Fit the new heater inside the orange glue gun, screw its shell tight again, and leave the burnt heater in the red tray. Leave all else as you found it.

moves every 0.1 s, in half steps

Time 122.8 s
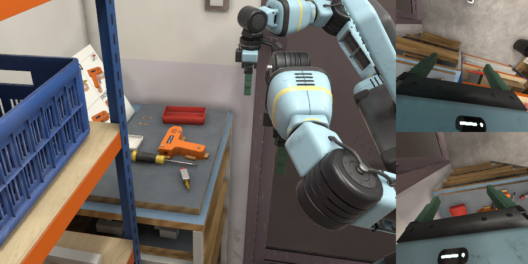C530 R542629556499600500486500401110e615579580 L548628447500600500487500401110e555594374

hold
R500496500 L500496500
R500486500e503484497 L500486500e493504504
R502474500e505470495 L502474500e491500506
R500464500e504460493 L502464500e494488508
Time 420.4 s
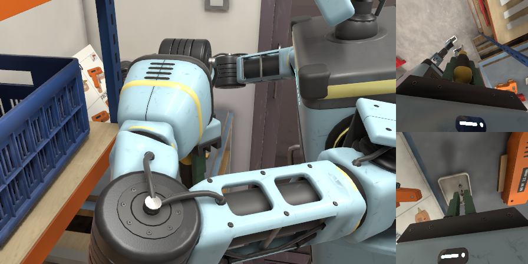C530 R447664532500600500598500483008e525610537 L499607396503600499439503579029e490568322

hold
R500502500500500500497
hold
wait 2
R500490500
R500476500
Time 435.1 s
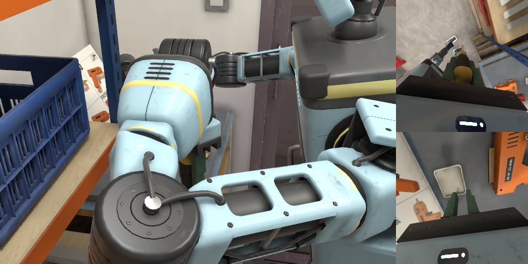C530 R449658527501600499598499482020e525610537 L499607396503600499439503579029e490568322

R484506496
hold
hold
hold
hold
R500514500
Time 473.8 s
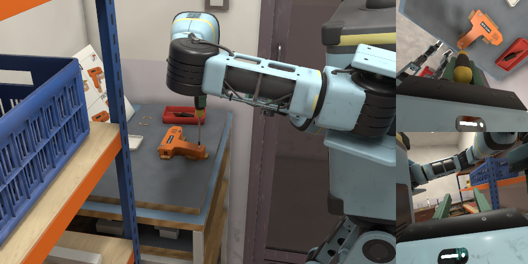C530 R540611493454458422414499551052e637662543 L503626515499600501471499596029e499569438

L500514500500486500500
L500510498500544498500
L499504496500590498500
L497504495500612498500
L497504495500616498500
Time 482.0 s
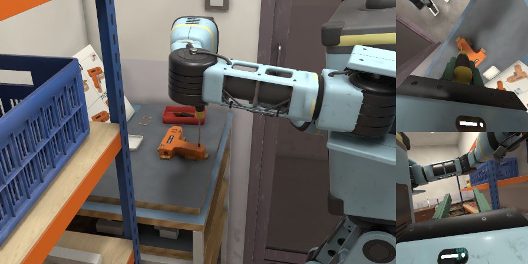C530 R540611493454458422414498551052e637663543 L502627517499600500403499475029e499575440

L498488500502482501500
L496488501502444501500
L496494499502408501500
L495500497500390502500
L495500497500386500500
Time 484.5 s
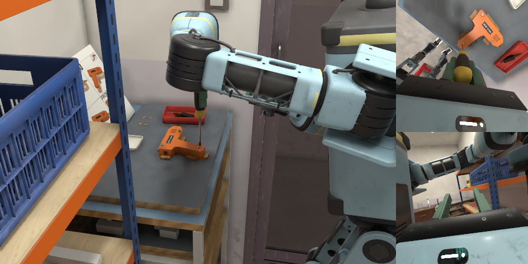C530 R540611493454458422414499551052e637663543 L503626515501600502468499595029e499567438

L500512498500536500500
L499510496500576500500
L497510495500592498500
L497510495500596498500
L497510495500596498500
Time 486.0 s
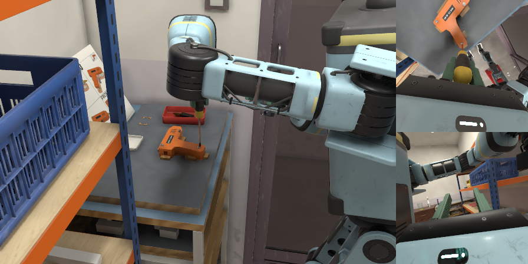C530 R541611493454458422414498551052e637663543 L502627514502600499594498535029e499571438

L495512497498562500500e501500504
L496512499499562502500
L496512499499562502500
L494512499498562500500
L494512501500562500500
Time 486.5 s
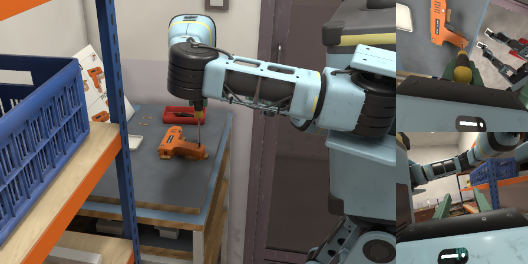C530 R541611493454458422414498551052e637663543 L501627514501600498599498484029e499571439

L496512501500562500500
L496512501500562502500
L497512503500562500500
L497512503500562500500
L497512503500562500500
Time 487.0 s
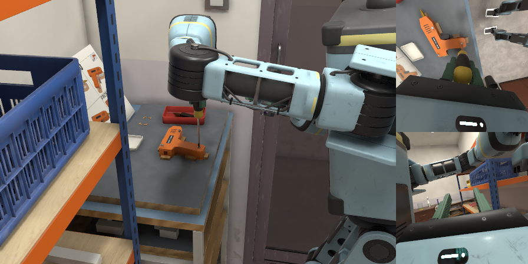C530 R541611493454458422414498551052e637663543 L500627515500600498570498429029e499572439

L497512503500562500500
L497512503500562500500
L499512502502562500500
L499512504502562500500
L499512504502564500500
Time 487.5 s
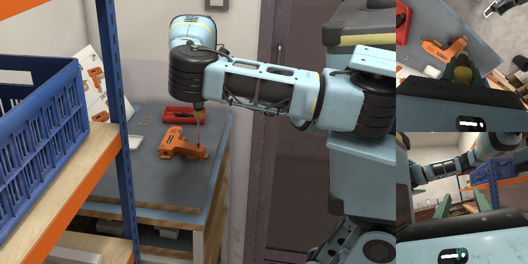C530 R541611493454458422414498551052e637663543 L500627515499600498521498402029e499573440

L499512504502564500500
L499512504502562500500
L501512506502562500500
L501512506502562501500
L501512506502562500500
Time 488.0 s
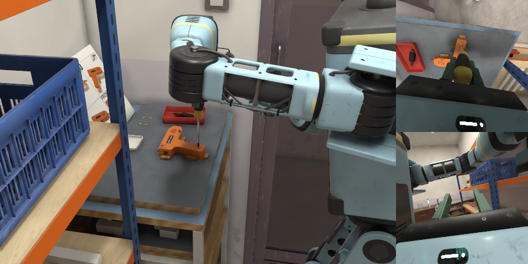C530 R541611493454458422414498551052e637663543 L500627516498600498464497407029e499574440

L501512504502562500500
L501512504504562499500
L503512503503562497500e499502494
L503512503501562498500
L505512503501564498500
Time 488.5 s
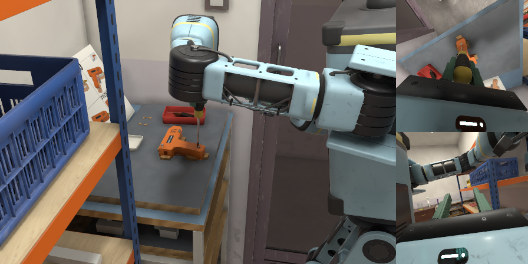C530 R540611493454458422414498551052e637662543 L501627516497600499423498436029e499573440

L505512503501564498500
L505512503503562497500
L505512503503558497500
L503512503501536498500
L503512503501514498500
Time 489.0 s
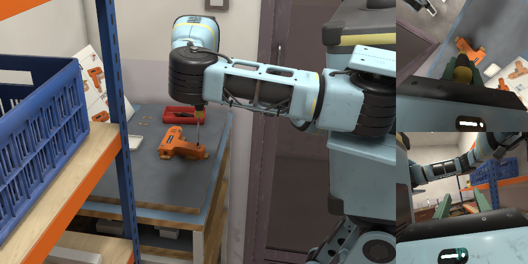C530 R541611493454458422414498551052e637662543 L501627516497600500402497481029e499574440

hold
L502512501503502497500
L500510500
L498500499503496497500
L493490498501482498500
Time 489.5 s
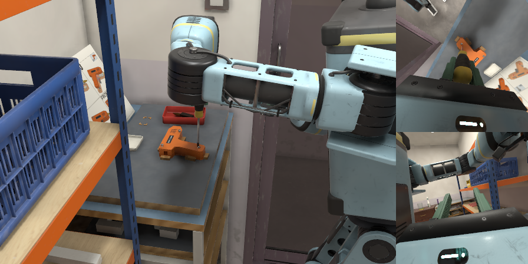C530 R540611493454458422414499551052e637663543 L501626516498600501402498478029e499574439

L493488498501446498500
L493492498500408500500
L495500497500392500500
L496500499500388502500
L495500497500386502500
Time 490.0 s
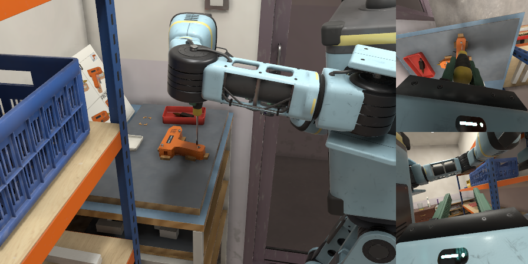C530 R540611493454458422414498551052e637663543 L499625516498600500447499415029e499573439

L497498497500386500500e500490500
L499498494500388500500
L499498494500390500500
L499496494500388502500
L501498494500388502500
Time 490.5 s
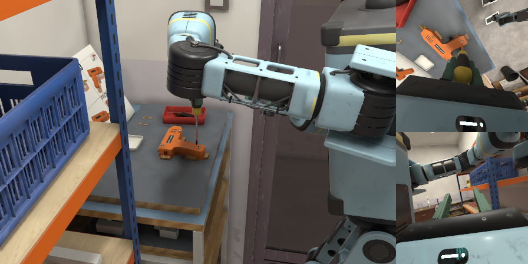C530 R540611493454458422414498551052e637663543 L499624514499600498558499419029e499571439

L503496495500388500500
L503496495500388500500e501488496
L503496497500388502500
L505496497500386502500
L506498499500388500500
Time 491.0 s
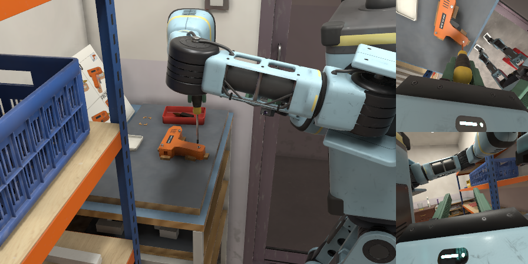C530 R540611493454458422414498551052e637663543 L500623513501600498599499512029e499568438

L506496501500388500500
L506496501500386502500
L504496501500388502500e503482495
L505498503500388500500
L503498505500388500500
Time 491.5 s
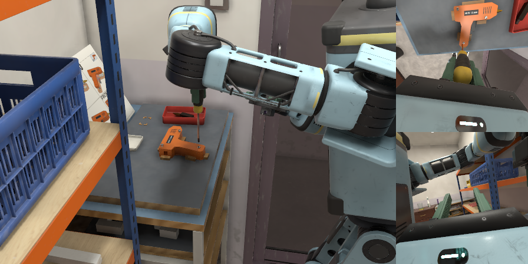C530 R540611493454458422414498551052e637662543 L501622514502600500537499593029e499565437

L503500505500386502500
L501498506500388502500
L501498504500388500500
L499500504500386500500
L499500504500388502500e505480505
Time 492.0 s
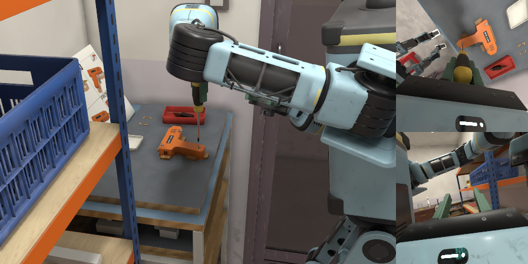C530 R540611493454458422414498551052e637662543 L502622515501600502436499577029e500562437

L497500505500396502500
L499498502500434500500
hold
L500500500500496500500
hold
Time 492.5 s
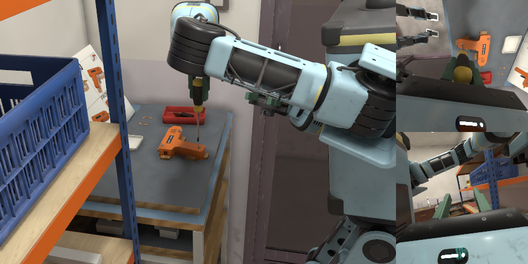C530 R540611493454458422414498551052e637663543 L501622515500600502411499546029e501559438

hold
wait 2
L502510501
L503520505
L503520505
L503514503
